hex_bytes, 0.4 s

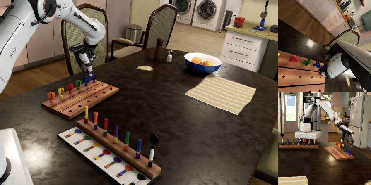R -211 559 1299, 20 97 16, -62 0 79, 24, tips 22 35 176, 21 98 178, 9 62 105, -14 57 94, -31 56 84. Camera 659, 5 45 89, 99 -11 0

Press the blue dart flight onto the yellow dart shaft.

85B8019678048107FFE2880282E8008037DB801800800800800800800800800800
